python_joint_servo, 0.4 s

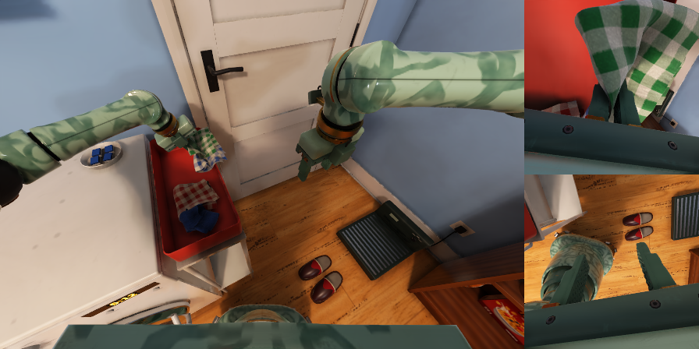R joints 113 38 -95 121 126 -102 86, 431 -122 985, 10 3 -99, 48 -88 2, 59. L joints 84 44 -80 80 105 -77 87, 624 238 866, 25 -27 -93, 46 -81 36, 7. Torso joints 269. Base. Head 0 52. Camera 171 0 1297, 62 0 -79, 0 -100 0
right.servo_j([1.973, 0.655, -1.662, 2.108, 2.205, -1.788, 1.503])
right.gripper.move(0.059)
left.servo_j([1.469, 0.766, -1.398, 1.400, 1.833, -1.346, 1.519])
left.gripper.move(0.007)
torso.move(0.269)
base.move(0.000, 0.000, 0.000)
head.move(0.001, 0.902)

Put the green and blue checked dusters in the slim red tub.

left.servo_j([1.447, 0.780, -1.424, 1.369, 1.834, -1.384, 1.503])
left.gripper.move(0.005)
head.move(0.004, 0.902)
